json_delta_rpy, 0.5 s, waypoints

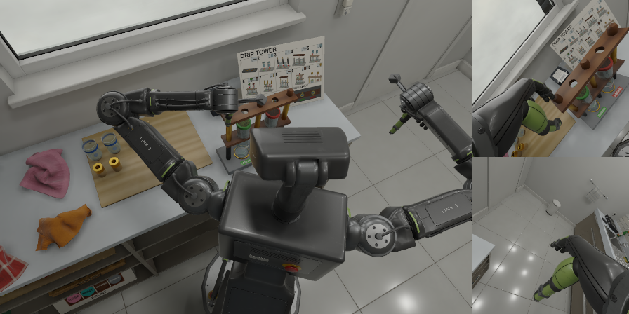R 488 -373 1135, 0 1 -100, 58 -82 -1, 96, tips 15 -12 123, 21 106 124, 4 106 125, -13 107 122, -28 104 102. L 365 226 1150, 1 1 -100, -94 -34 -1, 45, tips 15 -16 124, 23 -76 126, 6 -77 125, -10 -40 66, -21 -39 59. Base. Camera -262 68 1941, 51 10 -85, 23 -97 3

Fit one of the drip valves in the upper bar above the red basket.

{"right": {"position": {"x": 0.3, "y": 0.7, "z": -0.1}}, "left": {"position": {"x": -17.8, "y": 155.7, "z": -51.4}, "rotation": {"roll": -0.3, "pitch": 0.3, "yaw": 15.5}, "grip": 0.79, "thumb": {"thumb_x": 0.0, "thumb_y": 15.0, "thumb_z": 0.0}, "index": {"index_x": 0.0, "index_y": -16.3, "index_z": -0.5}, "middle": {"middle_x": 0.0, "middle_y": -15.9, "middle_z": 0.0}, "ring": {"ring_x": 0.0, "ring_y": 0.1, "ring_z": 0.0}, "little": {"little_x": 0.1, "little_y": 0.0, "little_z": -0.2}}, "base": {"forward": 0.0, "left": -0.2, "turn_left": 0.0}}
